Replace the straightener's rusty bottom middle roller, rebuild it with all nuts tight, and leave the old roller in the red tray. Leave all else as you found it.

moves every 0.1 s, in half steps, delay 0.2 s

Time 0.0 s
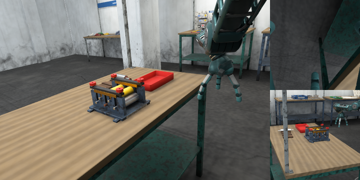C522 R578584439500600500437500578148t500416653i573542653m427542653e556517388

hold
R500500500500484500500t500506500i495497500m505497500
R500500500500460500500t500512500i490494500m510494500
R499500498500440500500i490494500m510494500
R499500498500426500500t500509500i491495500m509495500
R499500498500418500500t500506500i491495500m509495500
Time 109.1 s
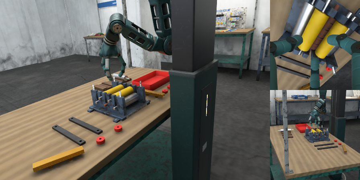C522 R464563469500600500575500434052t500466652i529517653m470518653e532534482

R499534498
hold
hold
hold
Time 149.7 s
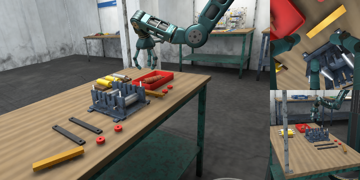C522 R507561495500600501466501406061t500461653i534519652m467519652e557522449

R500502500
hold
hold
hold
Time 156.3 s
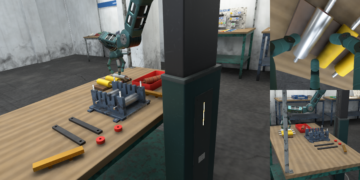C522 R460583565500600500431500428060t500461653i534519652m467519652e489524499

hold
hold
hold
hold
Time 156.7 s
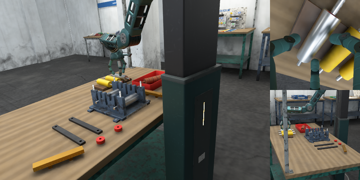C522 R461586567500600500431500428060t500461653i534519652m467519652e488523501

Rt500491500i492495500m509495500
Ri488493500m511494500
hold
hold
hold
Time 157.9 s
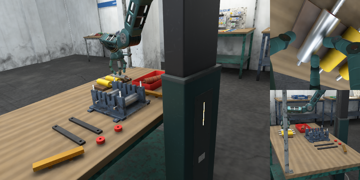C522 R461586566500600500431500428049t500452653i522513652m478513652e488523501

R497530492
R499536498
R498530501
R500518500
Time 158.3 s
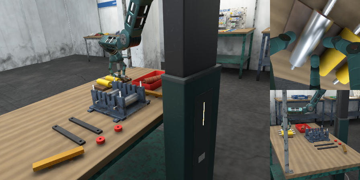C522 R460591563500600500430500429049t500452653i522513652m478513652e488524500

hold
hold
hold
Rt500512499i499499500m502499500
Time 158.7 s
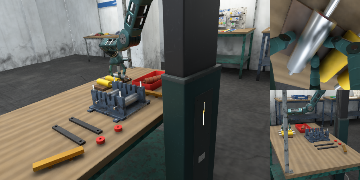C522 R460593563500600500430500429049t500452653i522513652m478513652e488524500

Rt500516503
Rt500523499
Rt500531490i498499500m502499500
R499502498498500501500t500535484i497498500m503498500
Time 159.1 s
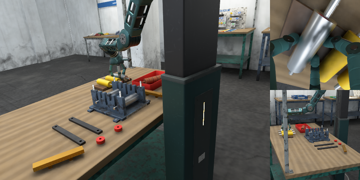C522 R460593564500600500430500429043t500461656i522513653m478513653e488524500

Ri495497499m505497498
Ri493496498m508495497
Ri490494496m510494495
Ri489493495m512493494
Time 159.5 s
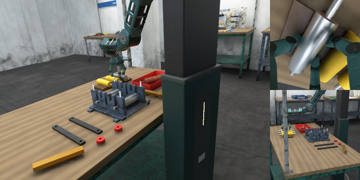C522 R460593564500600500430500429042t500464653i523513654m477513654e488523500

Ri487492493m514492493
hold
hold
R499482498
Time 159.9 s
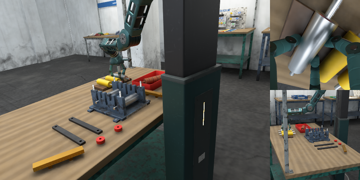C522 R460593563500600499430500429041t500463653i522513653m478513653e488523500

R499460498500498500500
R498424504503488501500
R499394506503476501500
R503370501502468499500
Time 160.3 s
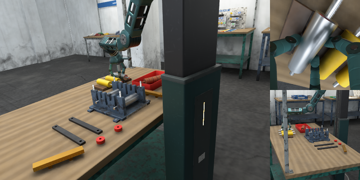C522 R460590563500600499431499428042t500463653i522513653m478513653e488524499

R504370495502464499500
R501384480503462501500
R503408457500462500500
R506444429500462500500
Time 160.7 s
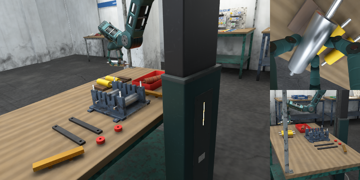C522 R460564562500600500452500412042t500463653i522513653m478513653e491526497

R511476408502462499500
R513494397502462499500
R511494401501462502500
R511496404501460502500
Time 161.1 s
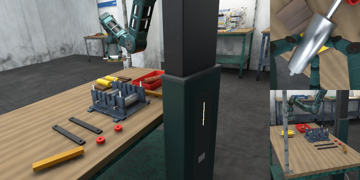C522 R462558545501600500478500402042t500463653i522513653m478513653e497531485

R510498407500460500500
R509498405500462500500
R509498405500462500500
R511498404500462500500
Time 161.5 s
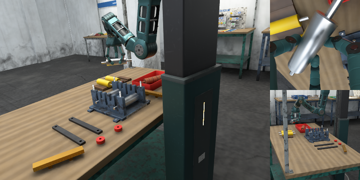C522 R464559525501600500506500400042t500463653i522513653m478513653e508535471

R511496404501462502500
R511496404501462502500
R511496401500462500500
R510498400498462501500
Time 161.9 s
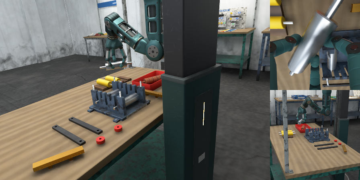C522 R466560505501600501533500406042t500463653i522513653m478513653e522535462

R511500397498462501500
R511506394498462501500
R512510391500462500500
R511516390498464501500
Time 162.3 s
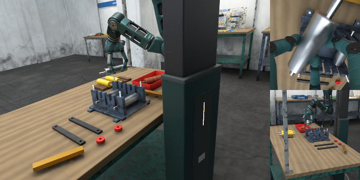C522 R468561484501600501558500419042t500463653i522513653m478513653e536533463

R511522397498470501500
R508534430498478501500
R504540466498488501500
R501526490
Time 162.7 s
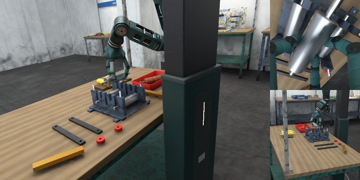C522 R470567464501600501575500434042t500463653i522513653m478513653e541531476

R501506497
R500494500501500502500
hold
hold
